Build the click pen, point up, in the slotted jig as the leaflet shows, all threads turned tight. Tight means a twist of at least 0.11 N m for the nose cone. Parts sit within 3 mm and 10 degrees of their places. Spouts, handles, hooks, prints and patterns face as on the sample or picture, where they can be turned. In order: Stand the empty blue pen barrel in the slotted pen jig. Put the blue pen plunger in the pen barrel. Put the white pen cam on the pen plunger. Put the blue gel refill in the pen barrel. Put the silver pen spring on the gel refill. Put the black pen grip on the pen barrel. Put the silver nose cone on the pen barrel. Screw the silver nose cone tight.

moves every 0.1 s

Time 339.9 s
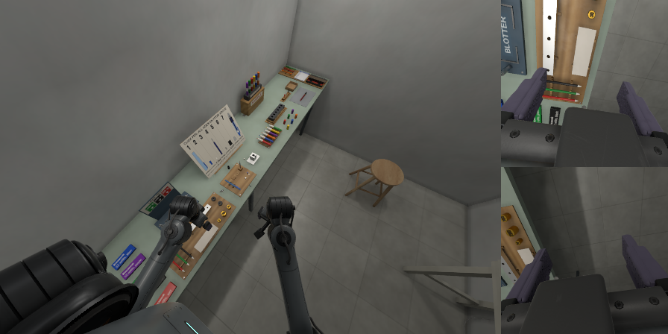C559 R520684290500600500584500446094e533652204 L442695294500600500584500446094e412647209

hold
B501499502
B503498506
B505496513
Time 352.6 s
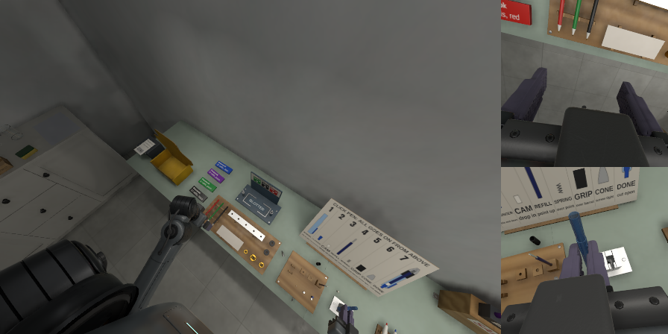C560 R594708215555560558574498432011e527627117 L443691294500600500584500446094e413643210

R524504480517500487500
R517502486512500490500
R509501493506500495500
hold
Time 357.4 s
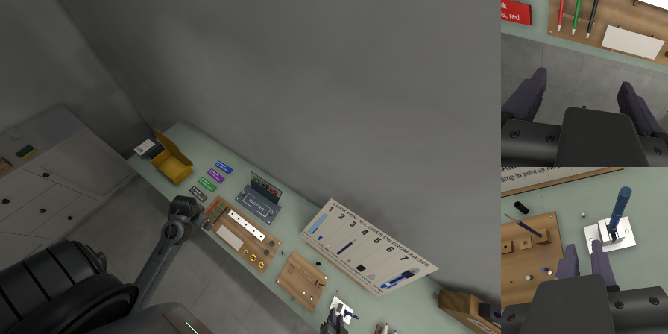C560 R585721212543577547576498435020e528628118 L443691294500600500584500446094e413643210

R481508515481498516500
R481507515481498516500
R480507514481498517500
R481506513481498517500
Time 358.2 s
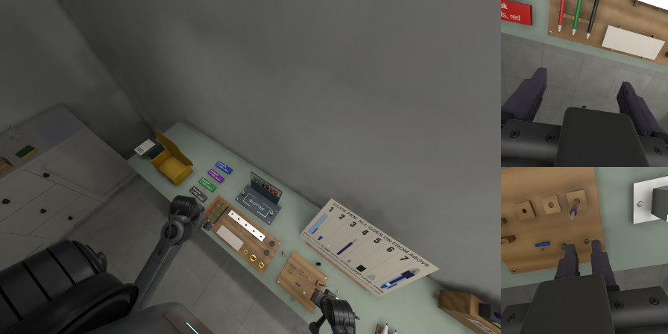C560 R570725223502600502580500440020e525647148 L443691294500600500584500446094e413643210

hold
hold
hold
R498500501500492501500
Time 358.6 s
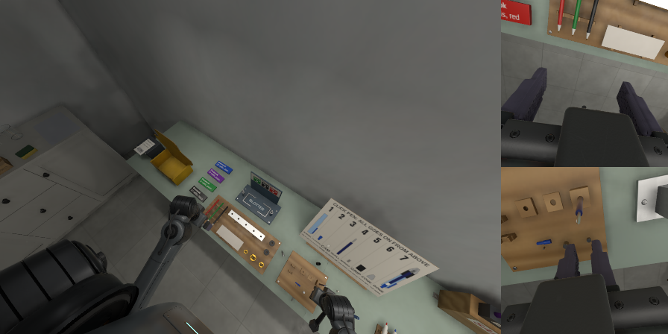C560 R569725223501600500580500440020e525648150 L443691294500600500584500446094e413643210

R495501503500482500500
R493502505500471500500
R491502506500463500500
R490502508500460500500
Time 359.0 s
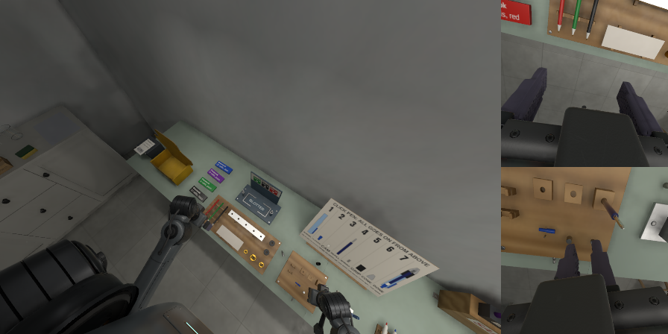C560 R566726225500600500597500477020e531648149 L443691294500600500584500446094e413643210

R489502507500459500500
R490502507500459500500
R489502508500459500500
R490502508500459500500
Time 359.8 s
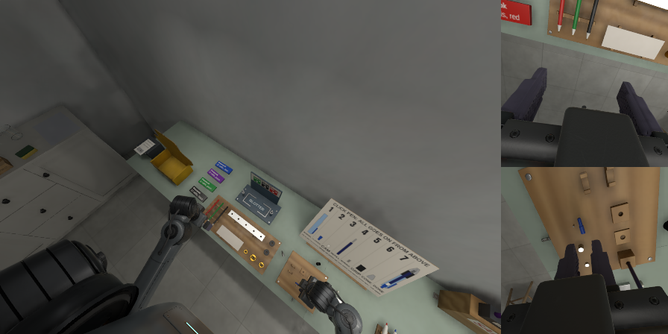C560 R558728231500600500563500577020e553646152 L443691294500600500584500446094e413643210

hold
hold
hold
R500507500
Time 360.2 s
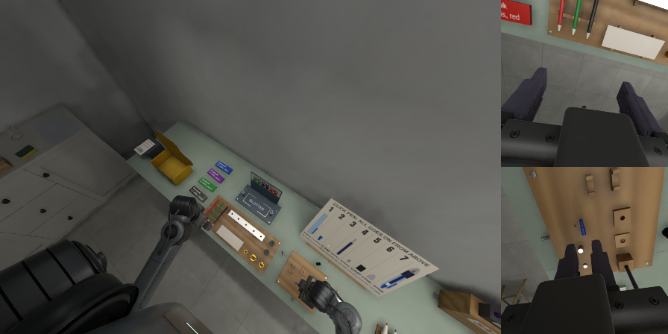C560 R558728231500600500561500579020e554646152 L443691294500600500584500446094e413643210

R499514500
R500519501
R499520501
R500516500
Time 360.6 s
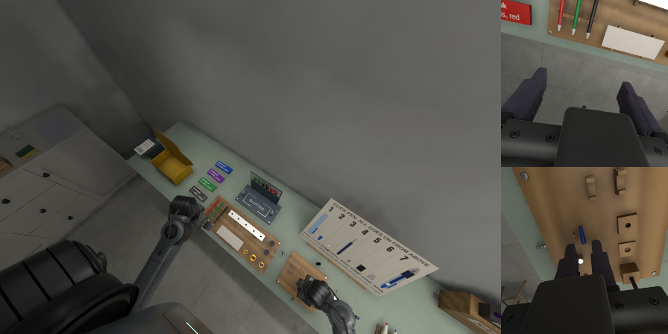C560 R558735231500600500561500579020e559646153 L443691294500600500584500446094e413643210

R500511499
R500507500
R500504501
R500502501
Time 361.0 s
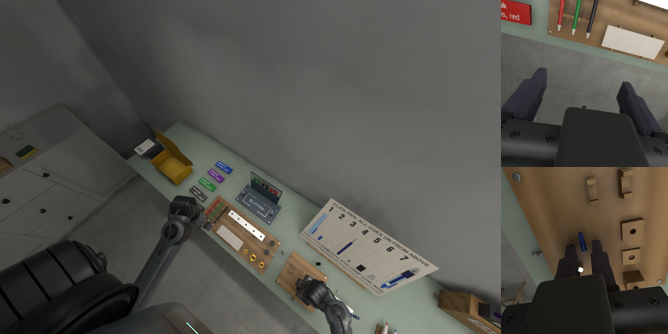C560 R558739231500600500561500579020e560645154 L443691294500600500584500446094e413643210

hold
hold
R500500500500500500487
hold
hold
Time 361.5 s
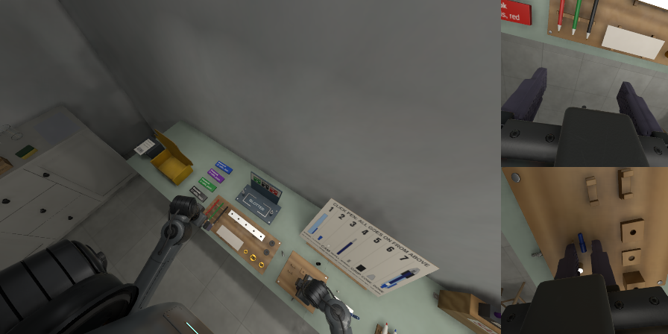C560 R558739231500600500561500579014e560645154 L443691294500600500584500446094e413643210

hold
hold
hold
R500500500500500500497
hold
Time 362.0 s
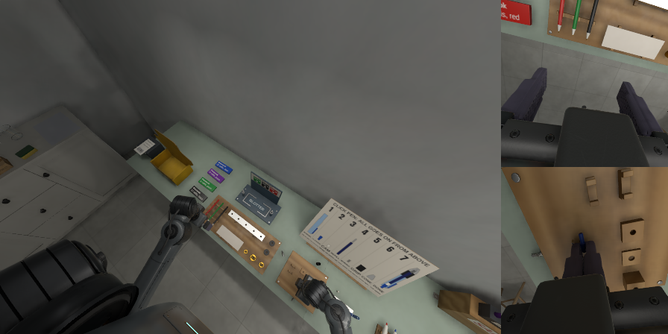C560 R558739231500600500561500579006e560645154 L443691294500600500584500446094e413643210

hold
R500491500500500500507
R501481499501499500500
R506476497503495496500
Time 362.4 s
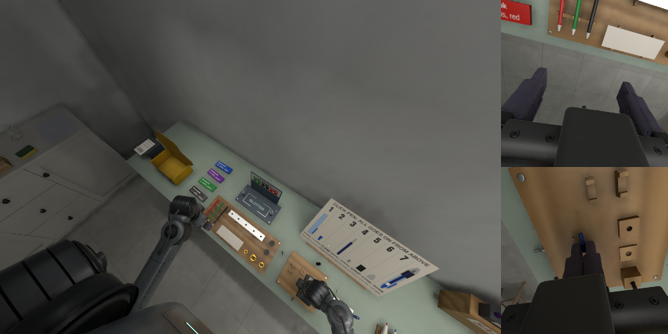C560 R558735231500600501560499580006e559645152 L443691294500600500584500446094e413643210

R512476495506490492500
R516479495510485489500
R517484494513481487500
R518486492513481485500
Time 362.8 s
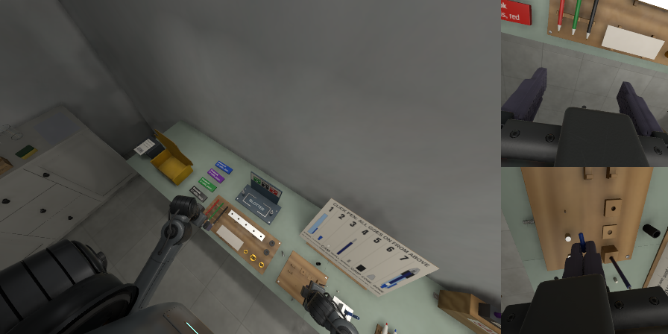C560 R564726229514598516541480589006e576633143 L443692294500600500584500446094e413643210

R519486492513481485500
R519486492512482483500
R521485491511482480500e512483493
R521483491510482478500e503491492
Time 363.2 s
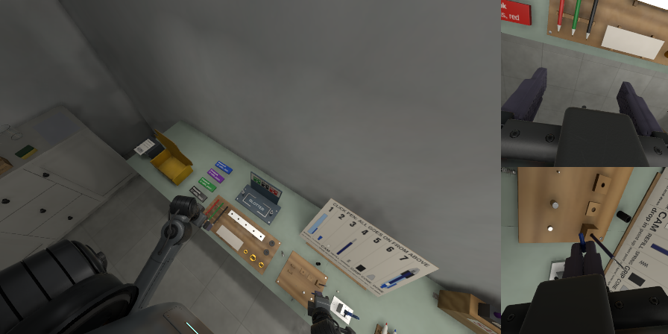C560 R572720225530587539507458590006e589620139 L443691294500600500584500446094e413643210

R522482491510482477500
R523482491510483475500
R523481490509484472500
R522481490507486471500
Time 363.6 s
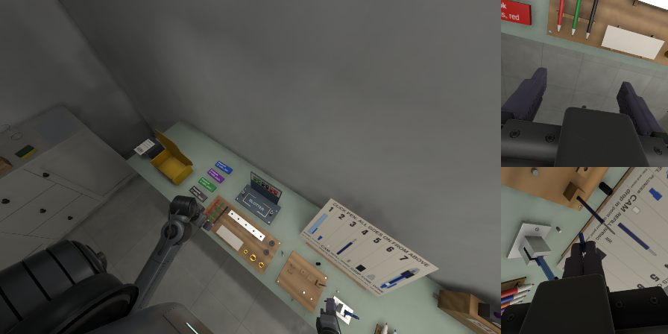C560 R582711221545566559467451580006e589618136 L443692294500600500584500446094e413643210

R522480490507487471500
R521480490507488470500
R520480489506491469500e482510491
R519481489506493469500e474512487
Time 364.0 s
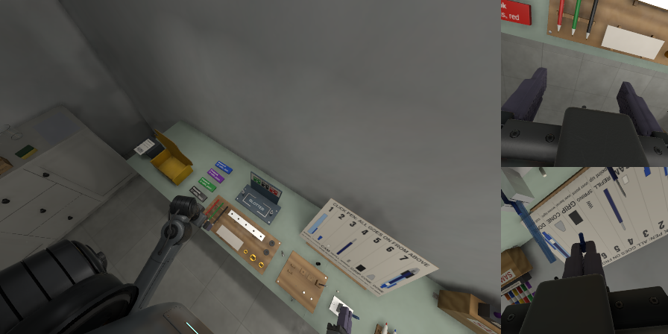C560 R591702216557536574434467567006e584621133 L443692294500600500584500446094e413643210

R520481488505495469500e472512487
R519480488504496470500e472512489
R515484490503497476500e477510493
R510489492503498483500e484508497
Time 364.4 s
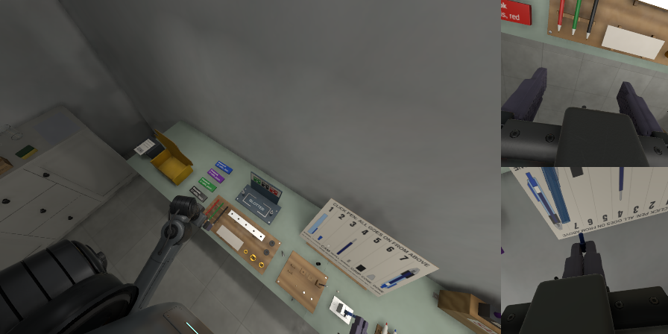C560 R599694211561506579421494561006e573625128 L443692294500600500584500446094e413643210

R506494497502499491500e491505499
hold
hold
R500502500
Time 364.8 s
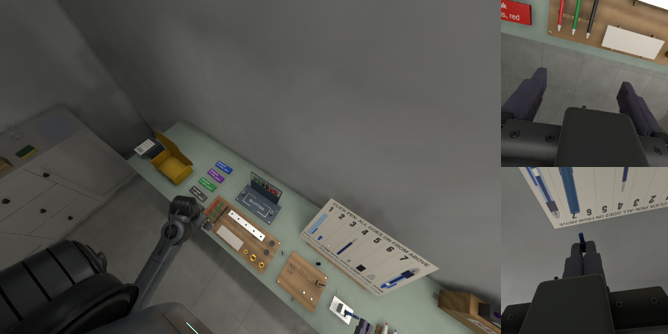C560 R601693210560500580420500560006e570627128 L443692294500600500584500446094e413643210

R500507500e493504500
R500511501e487507500
R499511501e487507500
R500510500e489506501
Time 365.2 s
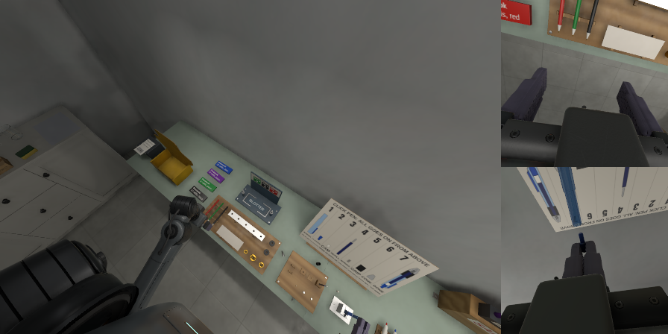C560 R600697211560500580420500560006e566629128 L443692294500600500584500446094e413643210

R501509500e491505501
R500508500e491505501
R499508500e491505501
R500509500e491505502
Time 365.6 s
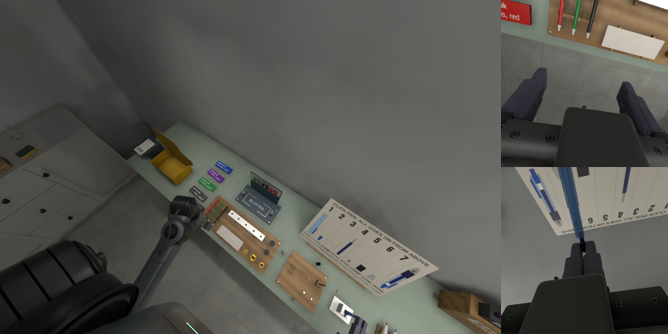C560 R600700211560500580420500560006e562632129 L443691294500600500584500446094e413643210

Re494503502
R500502500
hold
hold
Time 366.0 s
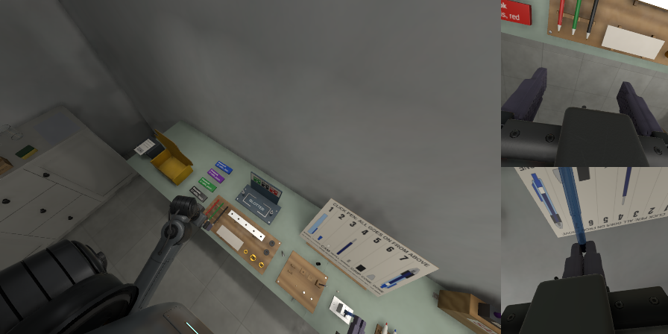C560 R601702211560500580420500560006e560633129 L443692294500600500584500446094e413643210

hold
R500500500500500500510
hold
hold
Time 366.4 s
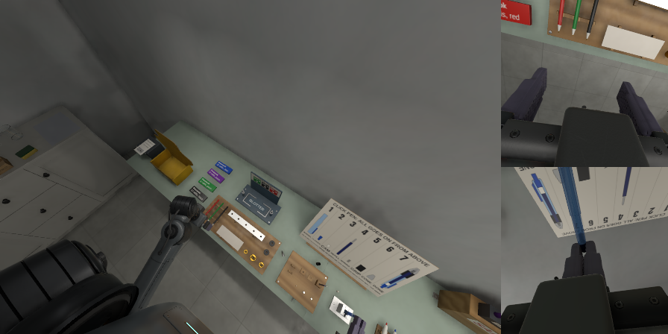C560 R601702211560500580420500560006e560633129 L443692294500600500584500446094e413643210

hold
hold
hold
hold
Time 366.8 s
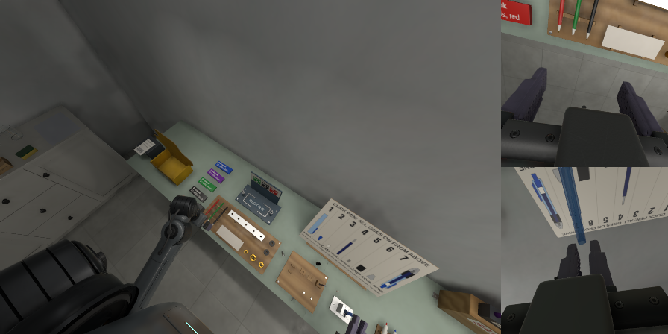C560 R601702211560500580420500560016e560633129 L443692294500600500584500446094e413643210

hold
R499500499
R495500493e494498494
R490500487500500501500e488496489
R486503486501501508500
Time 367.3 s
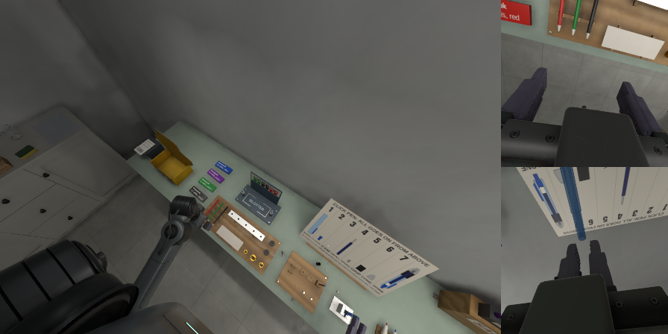C560 R598702208560500580420499560016e558632127 L443692294500600500584500446094e413643210

R486506492503501516504
R491509501504502525500
R495511507504504532500
R496512511505506534500
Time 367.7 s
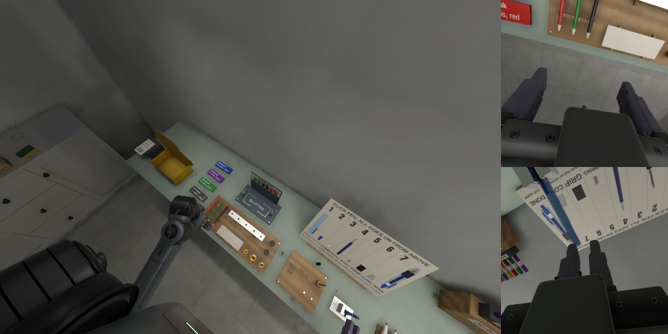C560 R594706207560518578428468562016e560626121 L443692294500600500584500446094e413643210

R495512512505508534500
R495512513505509534500
R496512512504511534500
R497512512503513533500
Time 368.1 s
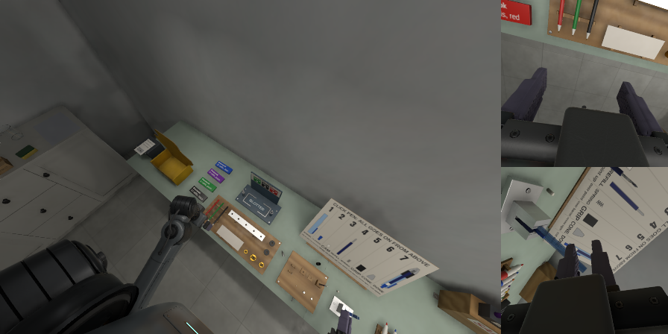C560 R592711213555542572464435566020e564622119 L443692294500600500584500446094e413643210

R497512512503515531500
R499511511502517530500
R500511510502519530500
R502510510501520530500
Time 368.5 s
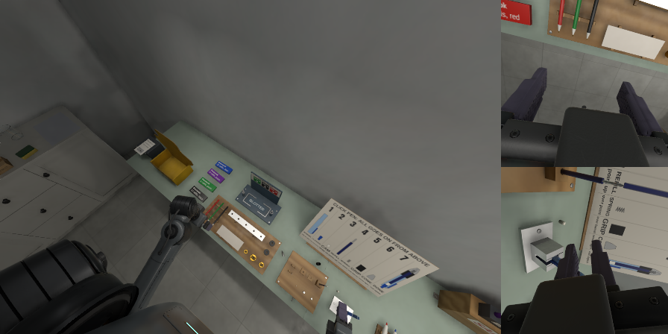C560 R591716217547564561514427566020e567621120 L443692294500600500584500446094e413643210

R502511509500522529500
R503511508499524527500
R503511509499525525500
R504510508498525524500
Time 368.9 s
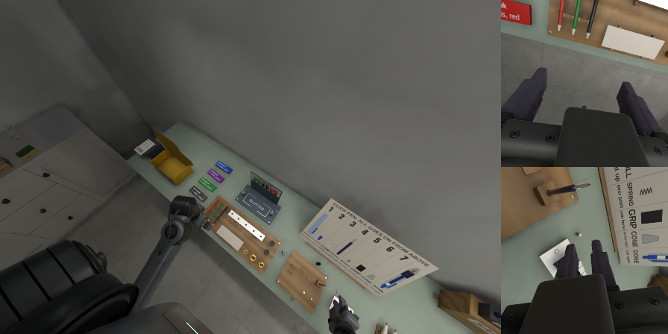C560 R592721221536582545563443552020e568624123 L443692294500600500584500446094e413643210

R506510507496526524500
R507510506495528522500
R507510506494529520500
R507510506493530519500
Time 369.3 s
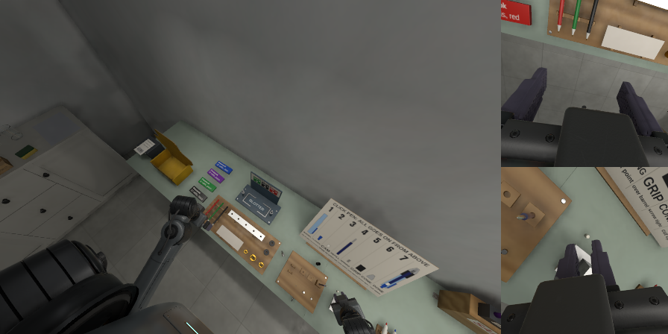C560 R596725224522594527594472521020e563634132 L443692294500600500584500446094e413643210

R508509506492530518500
R508509506490530516500
R507508506489529514500
R505507506491524511500
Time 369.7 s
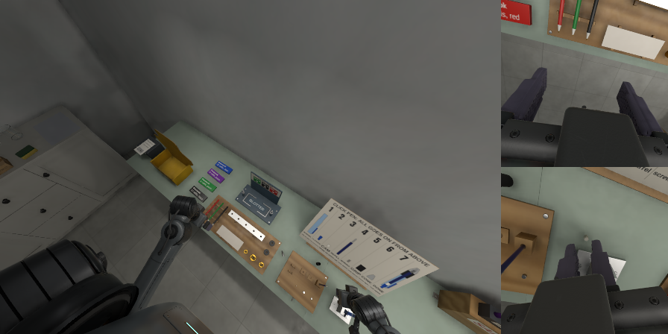C560 R600729227507600507598495479020e555647154 L443692294500600500584500446094e413643210

R502505504493517508500
R501503501496509504500
R500501501499503501500
hold
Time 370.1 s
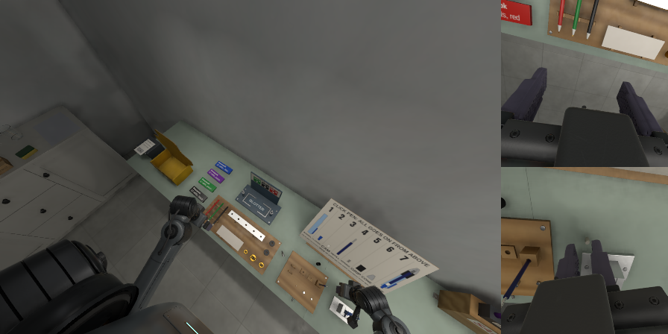C560 R600731228500600500593500463020e553650164 L443692294500600500584500446094e413643210

hold
R501508500
R502516499
R502517498
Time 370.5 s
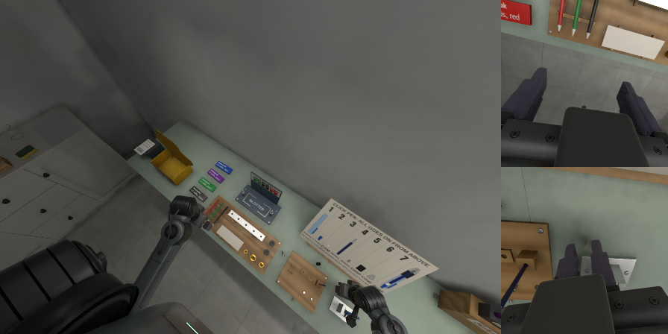C560 R600734228500600500593500463020e555649163 L443692294500600500584500446094e413643210

R501515499
R501511500
R501506500
R500503500
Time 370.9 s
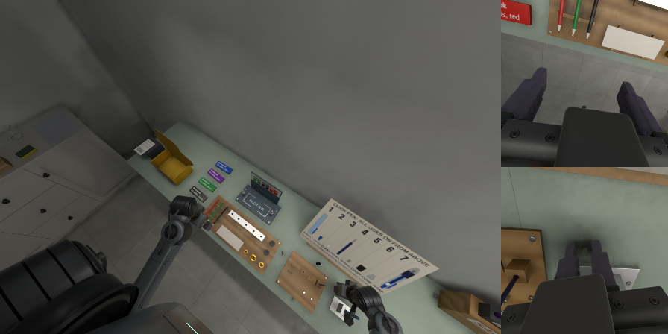C560 R601739227500600500593500463020e557648163 L443692294500600500584500446094e413643210

R499502500
hold
hold
R500500500500500500487
hold
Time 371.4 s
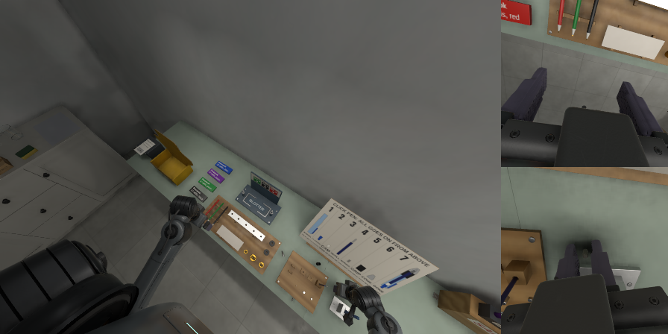C560 R601739227500600500593500463020e557648163 L443692294500600500584500446094e413643210

hold
hold
hold
R500500500500500500497
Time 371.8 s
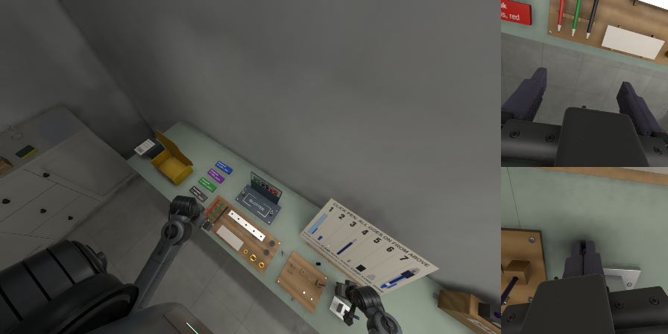C560 R601739228500600500593500463006e557648163 L443692294500600500584500446094e413643210

hold
hold
R500500500500500500508
hold
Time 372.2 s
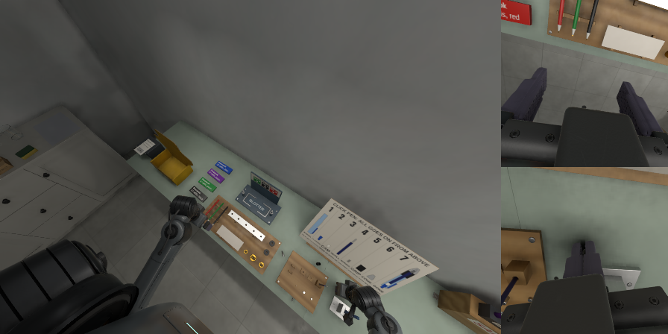C560 R601739228500600500593500463005e557648163 L443692294500600500584500446094e413643210

hold
hold
hold
hold
hold
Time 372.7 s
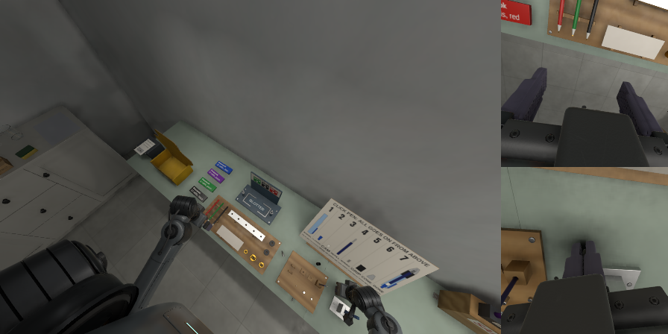C560 R601739228500600500593500463006e557648163 L443692294500600500584500446094e413643210

Re504499499
Re514495497
Re522492495
Re525490496
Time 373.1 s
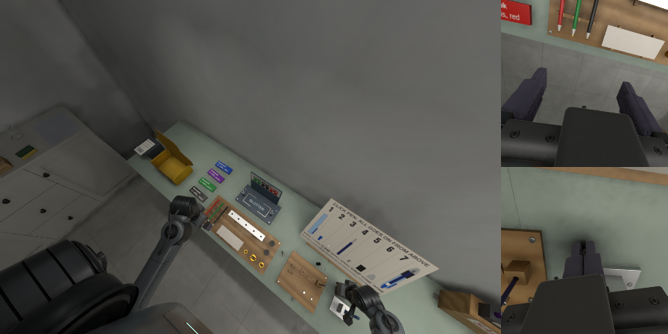C560 R601739228500600500593500463006e563646162 L443692294500600500584500446094e413643210

Re525490497
Re524489498
Re524488499
Re524487500
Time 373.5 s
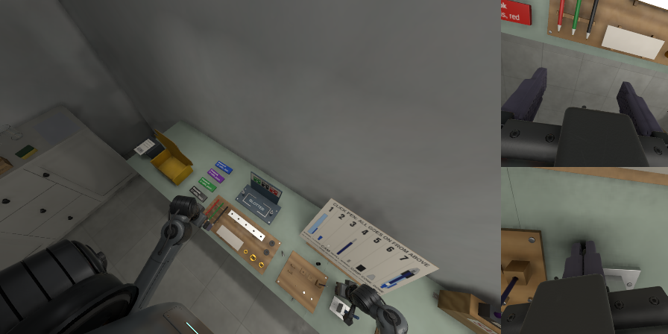C560 R601739227500600500593500463006e573641161 L443691294500600500584500446094e413643210

Re524486501
Re523486502
Re522486503
Re521486505
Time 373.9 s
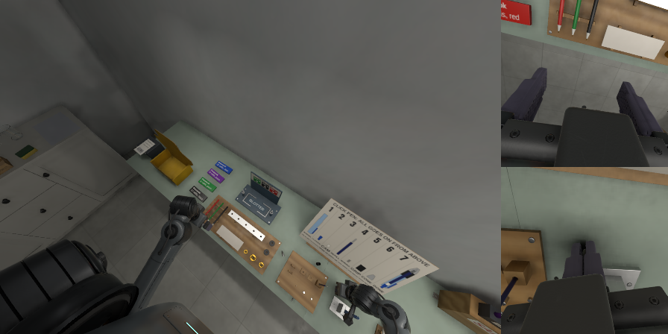C560 R601739227500600500593500463006e584635162 L443692294500600500584500446094e413643210

Re520486506
Re519486507
Re518486508
Re517486508
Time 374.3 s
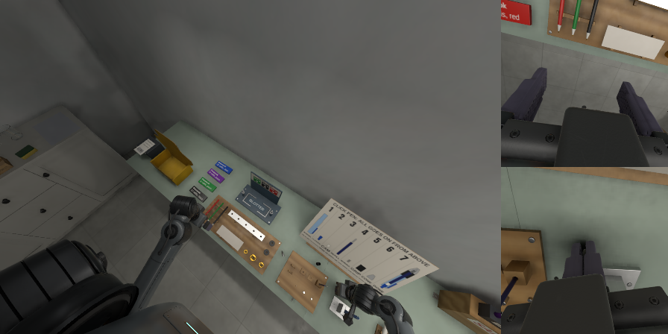C560 R601739227500600500593500463006e592629164 L443691294500600500584500446094e413643210

Re516486509
R500498500e514486509
R500491500e511488503
R497482500
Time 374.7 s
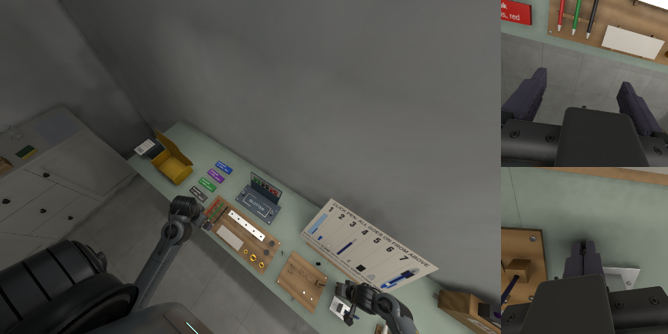C560 R601738227500600500593500463006e598623167 L443692294500600500584500446094e413643210

R489474500500502500500
R480469500500504500500
R472466500500505500500
R468464499499506500500
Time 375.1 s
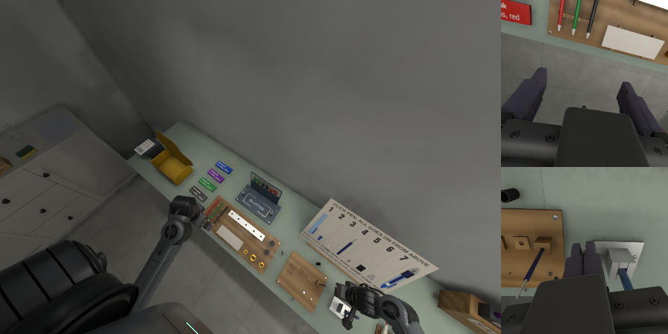C560 R593725227500600501591500458006e600619162 L443692294500600500584500446094e413643210

R473461494499507500500
R484458488500508500500
R505462480500508501500
R522468475500508501500
